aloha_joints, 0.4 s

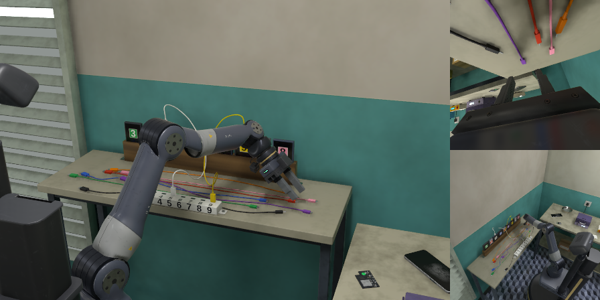R joints 25 42 57 -45 73 -96, 530 -390 913, -12 -70 -71, 99 -16 -1, 46. Torso joints 305. Base. Camera -868 -686 1639, 87 32 -38, 34 -94 -2
[0.443, 0.730, 0.992, -0.790, 1.267, -1.671, 0.42, 0.305, 0.000, 0.000, 0.000]

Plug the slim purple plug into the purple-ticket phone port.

[0.463, 0.752, 0.999, -0.796, 1.233, -1.663, 0.15, 0.305, 0.000, 0.000, 0.000]
